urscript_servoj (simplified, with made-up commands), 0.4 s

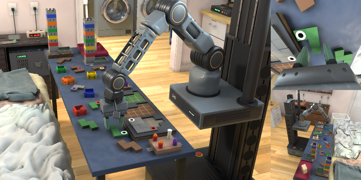R joints -14 40 99 0 41 104, 524 114 30, 0 0 -100, 100 -1 0, 43. Torso joints 358. Base. Camera 856 1206 707, -33 -85 -42, -94 34 3
servoj([-0.2407, 0.6984, 1.7226, -0.0033, 0.7217, 1.8233])
rq_move(138)
set_torso([0.358])
set_base([0.000, 0.000, 0.0000])

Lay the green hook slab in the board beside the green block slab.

servoj([-0.2406, 0.7218, 1.7206, -0.0035, 0.7008, 1.8234])
rq_move(211)
set_base([0.000, 0.000, 0.0002])
